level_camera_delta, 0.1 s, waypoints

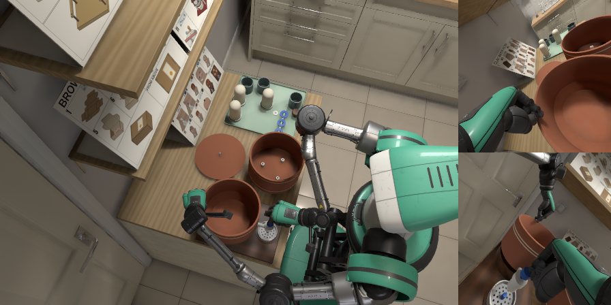R 143 1387 396, -34 93 10, -89 -36 28, 0, tips 21 44 80, 18 46 124, 6 44 74, -10 40 66, -23 38 60. L -102 1343 436, 0 100 1, 9 1 -100, 0, tips 16 -54 118, 26 -48 125, 5 -41 120, -10 -41 61, -21 -40 55. Base. Camera 1556, 0 90 43, 100 0 0

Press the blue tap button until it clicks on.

R500499500501499499500t500501500i500499500m500500500r500500500l500500500 L499505499499500500500t496510503i499501499m499492506r500500500l500500500 B500500500
